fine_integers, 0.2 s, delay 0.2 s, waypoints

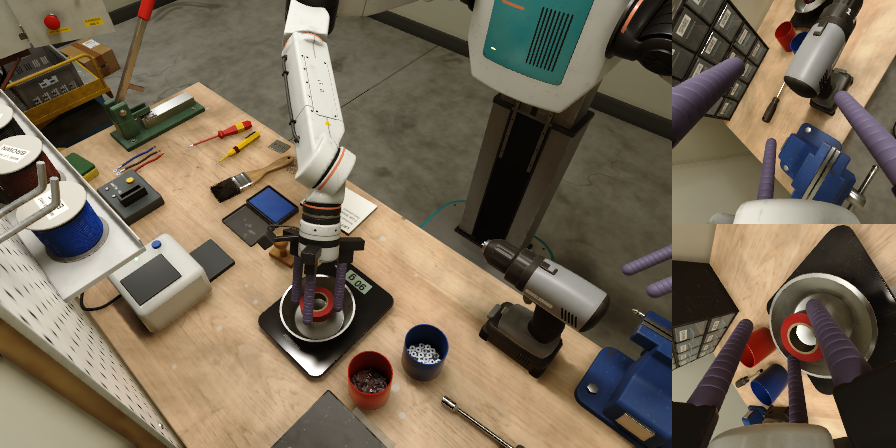R 806 41 89, 50 33 -81, 13 -94 -30, 72. L 541 433 244, 68 -48 -56, -70 -64 -30, 116. Camera 1033 357 771, -43 -47 -77, -70 71 -4
80635,4131,8901,-27062,-713,-7558,7213,54094,43285,24436,23510,-12674,14173,11600

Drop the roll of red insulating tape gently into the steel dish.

80548,4149,6286,-27004,-735,-7708,6453,54112,43281,24417,23510,-12689,14182,11600
